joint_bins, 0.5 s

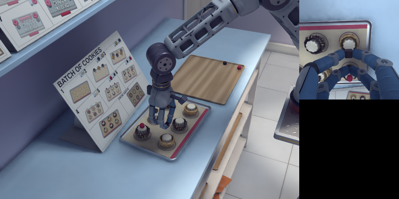R joints -44 36 86 0 58 -42, 739 437 966, 0 0 -100, 6 100 0, 10, tips 18 -14 146, 18 12 147, -18 6 146, -18 -7 146. Torso joints 385. Camera 328 1240 1743, 39 -69 -60, -88 -46 -5

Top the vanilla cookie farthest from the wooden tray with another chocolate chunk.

128 133 132 128 119 128 0 128 128 128 128 128 128 128 128 128 128 128 128 128
